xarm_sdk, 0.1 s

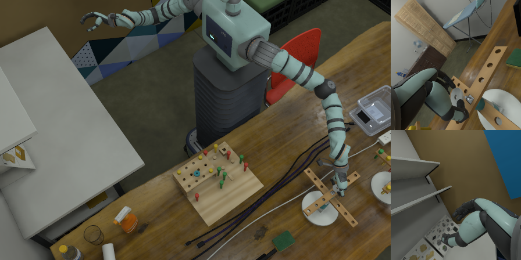R 524 -427 580, 97 -4 -22, -1 -99 15, 42, tips 13 12 104, 18 67 105, 3 67 105. L 44 809 269, 0 0 -100, -31 -95 0, 18, tips 14 -17 90, 14 -60 92, 5 -37 55. Base. Camera 849 931 1809, -28 -41 -87, -80 60 -3
right.set_servo_cartesian([523.9, -426.6, 580.0, 145.7, -74.2, 32.9])
right.set_gripper_position(444)
right.move_thumb(12.8, 12.1, 104.3)
right.move_index(17.5, 66.5, 105.1)
right.move_middle(3.5, 67.2, 104.8)
left.set_servo_cartesian([43.7, 808.9, 269.1, -180.0, 0.0, -18.4])
left.set_gripper_position(195)
left.move_thumb(13.7, -17.5, 90.4)
left.move_index(13.8, -60.4, 91.5)
left.move_middle(5.1, -36.7, 54.9)
base.move(0.0, 0.0, 0.0)

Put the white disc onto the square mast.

right.set_servo_cartesian([523.8, -426.6, 580.0, 145.8, -74.2, 32.9])
right.set_gripper_position(447)
right.move_index(17.5, 66.3, 105.0)
right.move_middle(3.4, 67.0, 104.7)
left.set_servo_cartesian([45.0, 809.2, 269.3, -180.0, 2.0, -18.4])
left.set_gripper_position(38)
left.move_thumb(13.5, -20.6, 89.1)
left.move_index(14.7, -56.5, 90.1)
left.move_middle(5.1, -36.7, 54.8)
base.move(0.1, 0.1, 0.0)
